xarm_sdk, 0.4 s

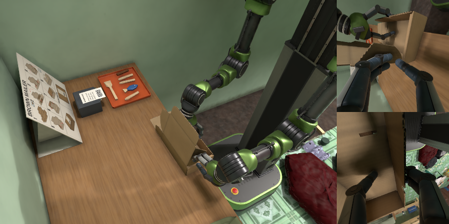R 450 -22 37, -27 26 -93, -96 0 28, 46, tips 0 -43 151, 12 19 146, -12 22 146. L 533 134 121, 5 -81 -58, -2 58 -81, 8, tips 0 14 145, 12 -9 145, -12 -13 147. Base. Camera 915 513 1019, -34 -56 -76, -88 46 5
right.set_servo_cartesian([449.9, -22.3, 37.1, 163.3, 14.4, -94.6])
right.set_gripper_position(312)
right.move_thumb(0.0, -43.3, 150.9)
right.move_index(11.5, 18.7, 146.4)
right.move_middle(-11.5, 21.6, 146.0)
left.set_servo_cartesian([532.9, 134.3, 120.6, -125.5, 0.7, -177.0])
left.set_gripper_position(54)
left.move_thumb(0.0, 14.0, 145.2)
left.move_index(11.5, -9.2, 145.2)
left.move_middle(-11.5, -13.0, 146.7)
base.move(0.0, 0.0, 0.0)

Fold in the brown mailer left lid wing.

right.set_servo_cartesian([445.0, -22.1, 24.3, 160.4, 14.1, -95.0])
right.set_gripper_position(337)
right.move_thumb(0.0, -49.3, 151.2)
right.move_index(11.5, 17.9, 146.7)
right.move_middle(-11.5, 18.9, 145.4)
left.set_servo_cartesian([534.2, 87.4, 119.4, -125.2, 0.4, -177.3])
left.set_gripper_position(73)
left.move_thumb(0.0, 13.9, 145.3)
left.move_index(11.5, -13.6, 146.3)
left.move_middle(-11.5, -13.2, 146.8)
base.move(-0.1, 0.0, 0.0)
